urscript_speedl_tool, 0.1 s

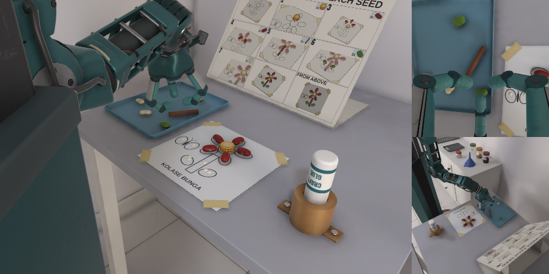R -54 313 658, 9 95 28, 26 25 -93, 27, tips 0 -22 137, 19 11 137, -19 11 137. Base. Camera 366, 2 52 85, 100 -3 0

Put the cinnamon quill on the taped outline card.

speedl(in_tool([-0.010, -0.028, 0.011, -0.08, -0.08, -0.15]), a=5)
rq_move(208)
set_thumb([0.000, 0.000, 0.000])
set_index([0.000, 0.000, 0.000])
set_middle([0.000, 0.000, 0.000])
set_base([0.000, 0.000, 0.00])
